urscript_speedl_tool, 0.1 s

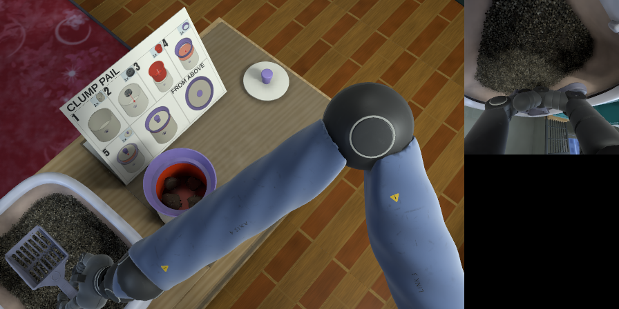R -360 1025 125, -63 77 8, -11 1 -99, 0, tips 0 -3 165, 15 -23 121, -15 32 178. Base. Camera 1173, 0 92 40, 100 0 0

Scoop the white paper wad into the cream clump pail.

speedl(in_tool([0.075, -0.218, -0.062, 0.19, -0.38, -0.15]), a=5)
rq_move(255)
set_thumb([0.000, 0.000, 0.000])
set_index([0.000, -0.009, -0.007])
set_middle([0.000, 0.000, 0.000])
set_base([0.001, 0.006, 0.00])
